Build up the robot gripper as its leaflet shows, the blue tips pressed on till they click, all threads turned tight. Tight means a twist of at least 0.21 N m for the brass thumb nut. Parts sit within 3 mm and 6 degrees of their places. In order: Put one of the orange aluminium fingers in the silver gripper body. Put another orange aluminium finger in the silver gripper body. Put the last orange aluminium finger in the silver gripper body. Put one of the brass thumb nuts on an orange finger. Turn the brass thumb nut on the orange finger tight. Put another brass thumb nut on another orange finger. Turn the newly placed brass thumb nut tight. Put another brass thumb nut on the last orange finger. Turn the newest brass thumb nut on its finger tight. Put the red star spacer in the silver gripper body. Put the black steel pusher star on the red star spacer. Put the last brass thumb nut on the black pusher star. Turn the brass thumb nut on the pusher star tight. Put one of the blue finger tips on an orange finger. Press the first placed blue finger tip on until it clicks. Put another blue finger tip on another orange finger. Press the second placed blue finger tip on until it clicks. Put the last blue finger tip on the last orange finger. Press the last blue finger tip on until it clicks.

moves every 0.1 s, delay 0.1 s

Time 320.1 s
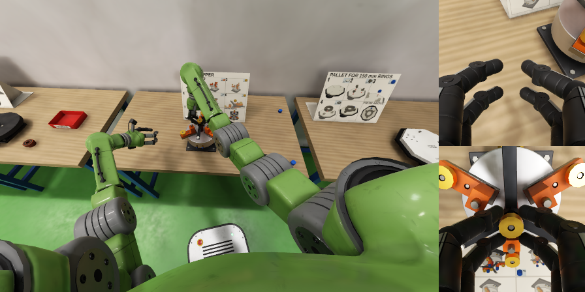C557 R474643385500600500400500504017t518483647i518516647m482517646r482484647e510598319 L413652367532564570591500458019t518518647i518482647m482482647r482518646e434602258

hold
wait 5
R502500499
hold
hold
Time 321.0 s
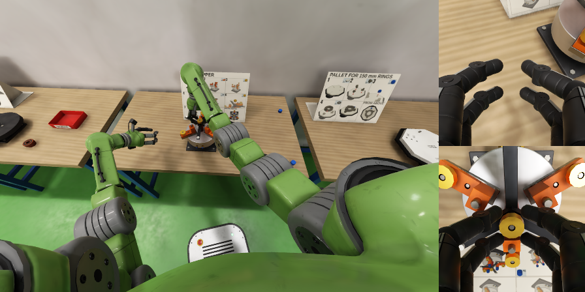C557 R474643385500600500400500504019t518482646i518518647m482518647r482482647e511598319 L413652367532564570591500458019t518518647i518482647m482482647r482518646e434602258

hold
R501500498t500504500i500494500m500495500r500505500
R501501498
Rt500504500i500494500m500495500r500505500
Rt500504501i500495500m500495500r500505500
Rt500504500
